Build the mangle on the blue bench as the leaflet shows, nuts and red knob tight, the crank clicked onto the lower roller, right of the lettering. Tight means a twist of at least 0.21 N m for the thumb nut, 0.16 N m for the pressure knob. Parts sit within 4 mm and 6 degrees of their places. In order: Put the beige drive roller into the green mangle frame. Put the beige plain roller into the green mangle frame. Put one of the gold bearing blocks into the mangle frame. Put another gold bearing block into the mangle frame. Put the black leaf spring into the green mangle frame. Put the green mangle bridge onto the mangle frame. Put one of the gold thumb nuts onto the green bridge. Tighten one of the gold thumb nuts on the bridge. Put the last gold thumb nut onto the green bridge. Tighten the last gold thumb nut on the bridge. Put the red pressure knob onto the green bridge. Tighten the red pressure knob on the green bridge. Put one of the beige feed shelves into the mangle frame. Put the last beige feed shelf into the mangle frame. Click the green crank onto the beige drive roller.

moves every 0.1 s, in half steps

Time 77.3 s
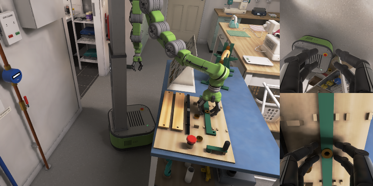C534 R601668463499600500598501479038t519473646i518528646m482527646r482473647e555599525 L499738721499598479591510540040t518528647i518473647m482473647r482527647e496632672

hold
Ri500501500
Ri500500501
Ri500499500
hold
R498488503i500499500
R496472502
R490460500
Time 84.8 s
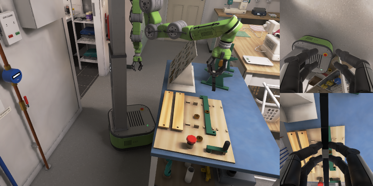C534 R610617493493600502595508471008t519486645i518510645m482510645r482485645e558575541 L499737721499598479591510540040t518528647i518473647m482473647r482527647e496630673

R561442570500506500500e533458523
R562448575501506498500e533462526 Le500500500
R561458580501506498500e532472527
R560468584501506498500e535476530 Le500502500
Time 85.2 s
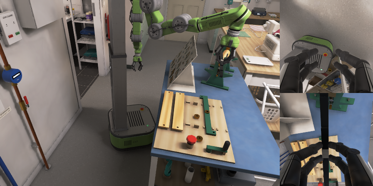C534 R623607508493600502594507467008t519486645i518510645m482510645r482485645e565567546 L499738721499598479591510540040t518528647i518473647m482473647r482527647e496631673

R560478589500506500500e533484533
R558484592500506500500e533488536
R555490592501506498500e533494536
R552492596501508498500e532496537
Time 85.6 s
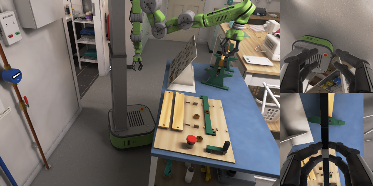C534 R636604527493600502592508463008t519486645i518510645m482510645r482485645e572564554 L499738721499598479591510540040t518528647i518473647m482473647r482527647e496631673

R548494598501508498500e531498539
R546492598501506498500e531496539
R545492600501506498500e532498542
R541492602500506500500e533496543
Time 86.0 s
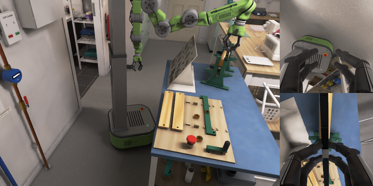C534 R647604548493600503590508458008t519486645i518510645m482510645r482485645e579563562 L499738722499598479591510540040t518528647i518473647m482473647r482527647e496631672

R539494601500506500500e532498545
R537492600500506497500e532496545
R534494590500506497500e527498541 Le499496504
R526494577501504498500e526500536
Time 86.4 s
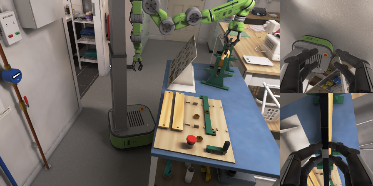C534 R655603569493600503588508454008t519486645i518510645m482510645r482485645e585562571 L499738721499598479591510540040t518528647i518473647m482473647r482527647e496632672

R518496554501504498500e520500524
R510498534
R503496517i500452459m500451455r500550459
hold
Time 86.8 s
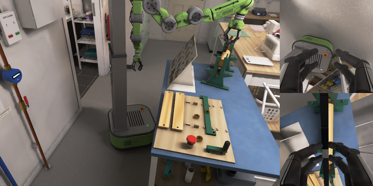C534 R658603577493600503587508452008t519486645i518510645m482510645r482485645e588562575 L499738722499598479591510540040t518528647i518473647m482473647r482527647e496632672

hold
hold
hold
hold
R497496498
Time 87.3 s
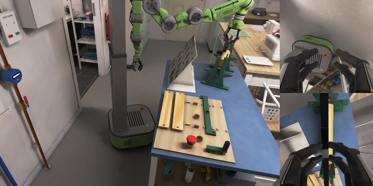C534 R658604577493600503588507452008t519486645i518510645m482510645r482485645e588563575 L499738722499598479591510540040t518528647i518473647m482473647r482527647e496631672

R495498497
hold
hold
hold
R496510502500500497500
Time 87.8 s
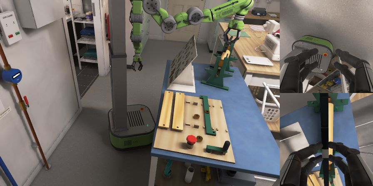C534 R658604577493600503588507452008t519486645i518510645m482510645r482485645e588563575 L499738722499598479591510540040t518528647i518473647m482473647r482527647e496631672

R496524502498500496500e493524503
R494538501498500496500e490530503
R494540501498500496500
R494542501
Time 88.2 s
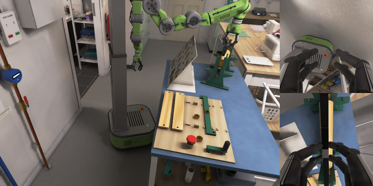C534 R658611577496600502588504452008t519486645i518510645m482510645r482485645e586570576 L499738721499598479591510540040t518528647i518473647m482473647r482527647e496632672

R497536500
R497532500
R497526500
R496516499
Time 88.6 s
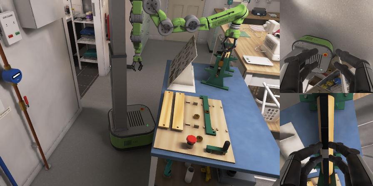C534 R658618577496600502588504452008t519486645i518510645m482510645r482485645e585576576 L499738722499598479591510540040t518528647i518473647m482473647r482527647e496632672

R496508499
R497498500500500497500
hold
Rt499535478m500450454
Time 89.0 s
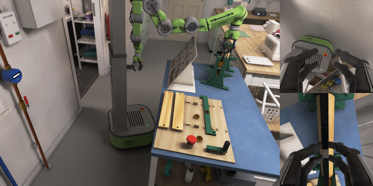C534 R658620577497600502588503452008t519486645i518510645m482510645r482485645e585578576 L499738722499598479591510540040t518528647i518473647m482473647r482527647e496632672

hold
R497500498t500527485i500461473m500458469r500542472
Rt501510496i500485493m500483492r500517493
Rt501500500i500500501m500500501r500500501
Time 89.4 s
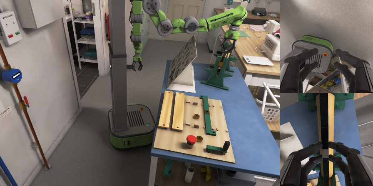C534 R658621577497600501588503452010t519485645i518511646m482511646r482485646e585578576 L499738722499598479591510540040t518528647i518473647m482473647r482527647e496632672

R497496500t500499500i500501500m500501500r500499500
R497498500t500499500i500501500m500501500r500499500
Rt500498499i500501499m500501499r500499499
Rt500495499i500506499m500506499r500496499
Rt500492501i500511500m500511500r500494500
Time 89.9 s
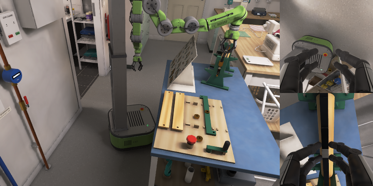C534 R658620577497600501588503452016t519481645i518514646m482514646r482482646e585578576 L499738722499598479591510540040t518528647i518473647m482473647r482527647e496632672

Rt500494501i500509500
Rt500498502i500506501m500506501r500497501
R497496498t500501501
R493480495
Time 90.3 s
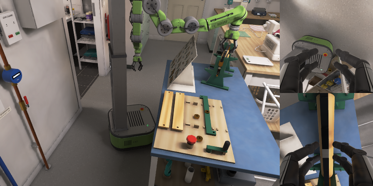C534 R658620577497600501588503452031t519476647i518523646m482523647r482477647e585578576 L499738722499598479591510540040t518528647i518473647m482473647r482527647e496632672

R488464486500498500500
R478456472
R465456456500496500500e475460480 Le500498500
R455460436500494500500e462464473
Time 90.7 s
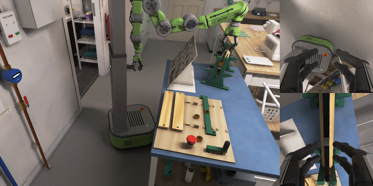C534 R654612572498600501589503454030t519477647i518523646m482523647r482477647e581572573 L499738722499598479591510540040t518528647i518473647m482473647r482527647e496632672

R445466425500494500500t500497500i500502500m500502500r500497500e457470467 Le501494506
R441472417499494502500t500495500i500505500m500505500r500495500
R440476411499494502500
R441482410499494502500
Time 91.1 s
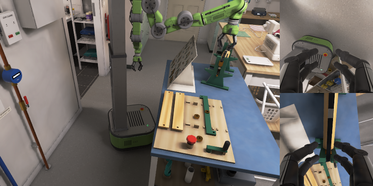C534 R642606555499600501591502458038t519473647i518527647m482527647r482473647e571567567 L499738721499598479591510540040t518528647i518473647m482473647r482527647e496631672

R441490410499494502500e464500467
R443504411499494502500e469512468
R446516413499494502500e470518469
R449530413499494502500 Le500496503
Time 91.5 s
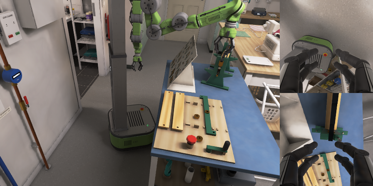C534 R631607537499600501592502462040t519472647i518528647m482528647r482472647e563569560 L499738722499598479591510540040t518528647i518473647m482473647r482527647e496632672

R452540415500494500500
R456548417500494500500
R456554417500494500500
R458554417498494499500
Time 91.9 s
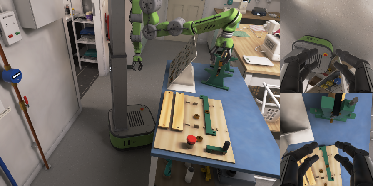C534 R622616519499600501594502466040t519472647i518528647m482528647r482472647e558576553 L499738722499598479591510540040t518528647i518473647m482473647r482527647e496631672

R460552418498494499500e484530471
R461552416498494499500e487522469
R461552416498494499500
R464552416498494499500
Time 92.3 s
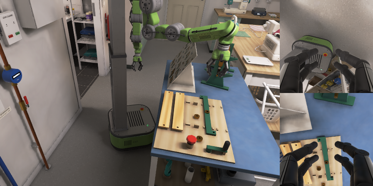C534 R614628501499600501596501470040t519472647i518528647m482528647r482472647e555582547 L499738721499598479591510540040t518528647i518473647m482473647r482527647e496632672

R465552414498494499500
R466552413498496499500
R468550414498496499500
R470550415497494498500
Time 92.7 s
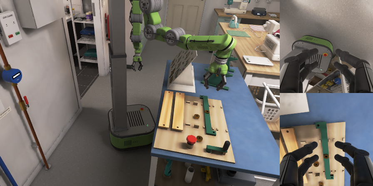C534 R608639483499600501597501474040t519472647i518528647m482528647r482472647e555586537 L499738721499598479591510540040t518528647i518473647m482473647r482527647e496632672

R470550418497494498500
R473544424497494498500
R476536437
R482524456498498499500
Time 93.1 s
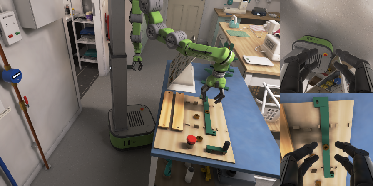C534 R602649467500600501597501478040t519472647i518528647m482528647r482472647e555587527 L499738721499598479591510540040t518528647i518473647m482473647r482527647e496632672

R490514473498498499500
R495504487
hold
hold
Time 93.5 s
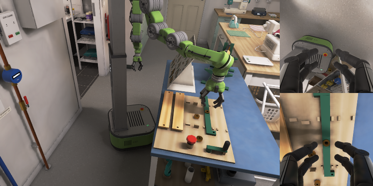C534 R601652463500600501598500479040t519472647i518528647m482528647r482472647e555587525 L499738721499598479591510540040t518528647i518473647m482473647r482527647e496632672

hold
hold
hold
R499498502
R500498503
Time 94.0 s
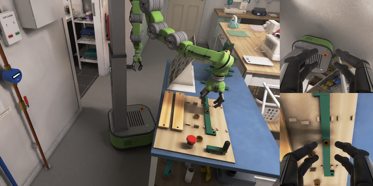C534 R601652463500600500598500479040t519472647i518528647m482528647r482472647e555587525 L499738721499598479591510540040t518528647i518473647m482473647r482527647e496632672

hold
hold
hold
R496516502
R496534502
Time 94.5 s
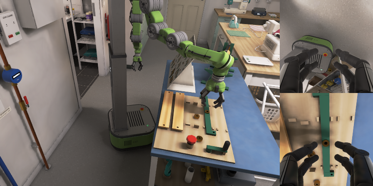C534 R601653463500600500598500479040t519472647i518528647m482528647r482472647e556587525 L499738721499598479591510540040t518528647i518473647m482473647r482527647e496632672

R498548503
R499552502498500499500
R498550503
R498540503
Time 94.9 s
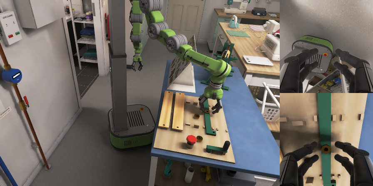C534 R601664463500600500598500479040t519472647i518528647m482528647r482472647e556592525 L499738721499598479591510540040t518528647i518473647m482473647r482527647e496632672

R497526500
R497514500
hold
hold
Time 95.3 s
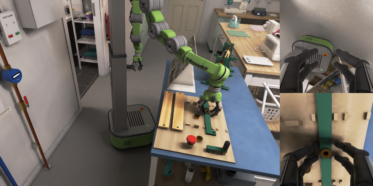C534 R601668463500600500598500479040t519472647i518528647m482528647r482472647e556593524 L499738721499598479591510540040t518528647i518473647m482473647r482527647e496631672

Rt500503500i500497500m500497500r500503500
Rt500506500i500495500m500495500r500505500
hold
Rt500506500i500495500m500495500r500505500
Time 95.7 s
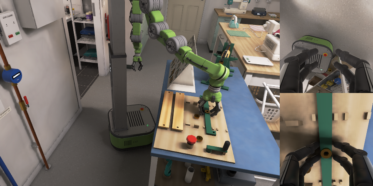C534 R601668463500600500598500479032t519476647i518525647m482524647r482475646e556593524 L499738721499598479591510540040t518528647i518473647m482473647r482527647e496632672

Rt500506500i500495500m500495500r500505500
Rt500506500i500495500m500495500r500505500
Rt500501500i500495500m500495500r500505500
Rt500502499i500499500m500499500r500501500
Rt500518493i500477491m500477491r500522491
Rt500533483i500458475m500458475r500542475
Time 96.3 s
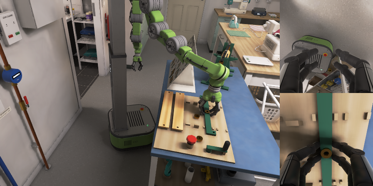C534 R601668463500600500598500479024t519480647i518520647m482520647r482480647e556593524 L499738721499598479591510540040t518528647i518473647m482473647r482527647e496632672

Rt500542473i500448459m500447459r500553459
hold
Ri500449460m500449460r500551461
hold
Ri500449461
R499496502
R499486502
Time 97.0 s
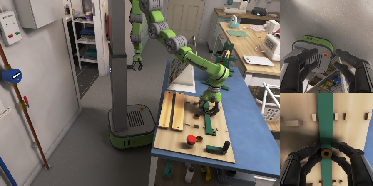C534 R601668463500600500598500479020t519482646i518519646m482519646r482482646e556593524 L499738721499598479591510540040t518528647i518473647m482473647r482527647e496632672

R500470503
R504446505
R506426516
R511410530500502500500
